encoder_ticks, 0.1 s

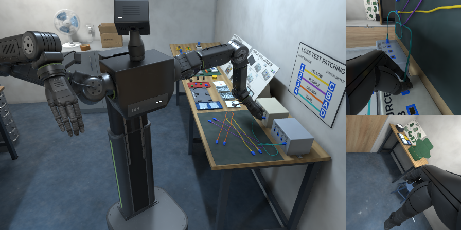R joints 33 123 -1 121 -63 69 -153, 360 -348 483, 0 0 -100, 100 0 0, 81, tips 13 -10 103, 18 89 104, 3 90 105, -11 90 102, -24 88 86. L joints -40 105 -60 86 -80 -63 143, 222 673 48, 38 59 -71, -85 52 -2, 0, tips 14 -31 105, 15 -41 105, 5 -38 52, -9 -36 47, -18 -35 43. Torso joints 760. Base. Camera 967 -453 836, -71 48 -52, 57 82 -1
2425,3453,2041,3428,1336,2839,310,81,13,-10,103,18,89,104,3,90,105,-11,90,102,-24,88,86,1594,3237,1360,3024,1133,1327,3669,0,14,-31,105,15,-41,105,5,-38,52,-9,-36,47,-18,-35,43,760,0,0,2048

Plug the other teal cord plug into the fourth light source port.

2425,3453,2041,3429,1336,2838,310,81,13,-10,103,18,89,104,3,90,105,-11,90,102,-24,88,86,1595,3248,1351,3034,1138,1318,3670,0,13,-29,104,14,-44,105,5,-37,53,-9,-35,48,-18,-35,43,760,0,0,2048
